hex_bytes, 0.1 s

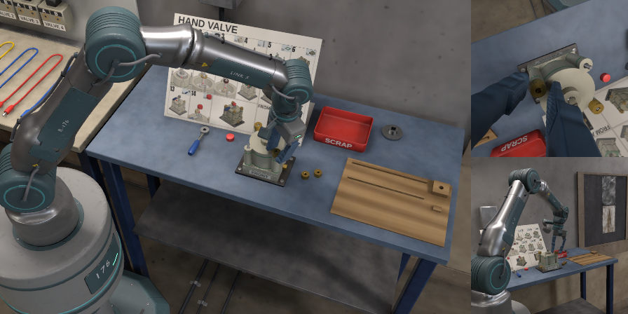R 90 937 874, -12 98 17, -53 -21 83, 29. Base. Camera 1055, -1 75 67, 100 1 0

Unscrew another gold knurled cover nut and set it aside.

7E07FB7FF80C766AC4AD2800800800
